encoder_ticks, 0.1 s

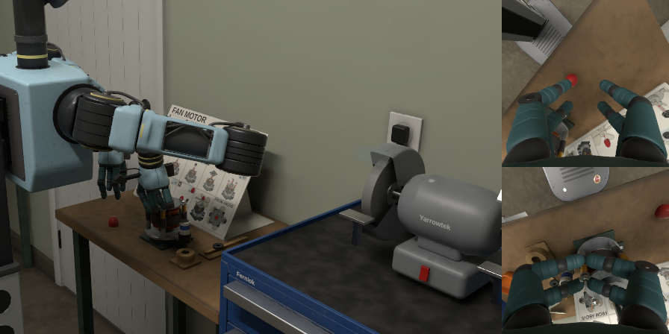R joints 75 40 -96 136 63 -86 23, 306 -73 97, 13 5 -99, 26 96 9, 0, tips 19 -8 108, 19 8 108, -19 10 109, -19 -10 108. L joints 97 49 -116 135 78 -72 -48, 314 140 91, 0 0 -100, 71 71 0, 38, tips 19 27 131, 19 -27 132, -19 -27 132, -19 27 131. Torso joints 731. Base. Camera -509 -1252 705, 66 68 -32, 73 -68 3
2905,2499,953,3600,2766,1075,2315,0,19,-8,108,19,8,108,-19,10,109,-19,-10,108,3149,2604,729,3586,2934,1226,1503,38,19,27,131,19,-27,132,-19,-27,132,-19,27,131,731,0,0,2048

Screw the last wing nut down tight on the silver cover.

2909,2498,957,3601,2774,1073,2309,15,19,-16,109,19,17,109,-19,17,109,-19,-16,109,3149,2604,729,3586,2934,1226,1504,38,19,27,131,19,-27,132,-19,-27,132,-19,27,132,731,0,0,2048
